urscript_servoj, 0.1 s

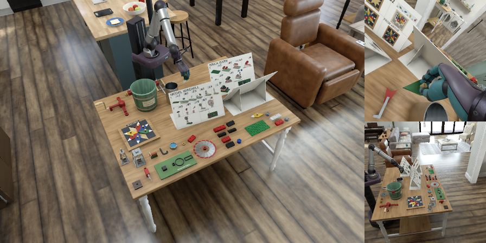R joints -33 21 -48 120 59 19 -45, 507 -40 245, -3 9 -100, 97 -24 -5, 6, tips 15 36 125, 24 58 125, 7 56 126, -10 40 63, -21 39 57. Torso joints 711. Base. Camera 1702 -1330 1556, -49 49 -72, 75 66 -5
servoj([-0.5805, 0.3750, -0.8307, 2.0862, 1.0335, 0.3231, -0.7819])
rq_move(238)
set_thumb([0.015, 0.036, 0.125])
set_index([0.024, 0.058, 0.125])
set_middle([0.007, 0.056, 0.126])
set_ring([-0.010, 0.040, 0.063])
set_little([-0.021, 0.039, 0.057])
set_torso([0.711])
set_base([0.000, 0.000, 0.0000])

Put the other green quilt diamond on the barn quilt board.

servoj([-0.4661, 0.4386, -0.8820, 2.0497, 1.0601, 0.3447, -0.7205])
rq_move(255)
set_thumb([0.015, 0.040, 0.123])
set_index([0.024, 0.057, 0.126])
set_middle([0.007, 0.053, 0.125])
set_ring([-0.010, 0.041, 0.063])
